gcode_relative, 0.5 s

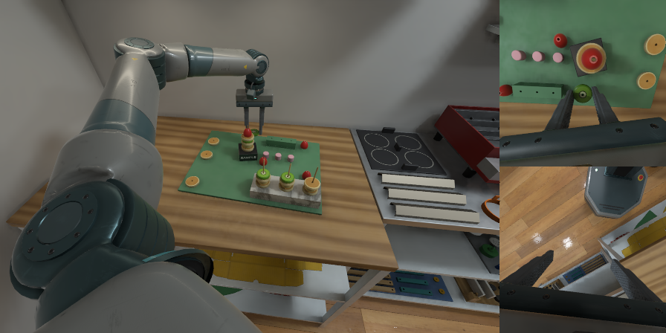R 463 -241 239, 0 0 -100, 0 100 0, 128. L 615 579 75, 0 0 -100, -73 69 0, 41. Base. Head 47 44. Camera 111 62 578, 49 53 -70, 73 -68 0

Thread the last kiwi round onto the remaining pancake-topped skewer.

T1 G91 G1 X0.2 Y-0.3 Z-0.1
T2 G91 G1 X-19.8 Y-98.7 Z46.4 A0.0 B0.0 C0.0 S38.8
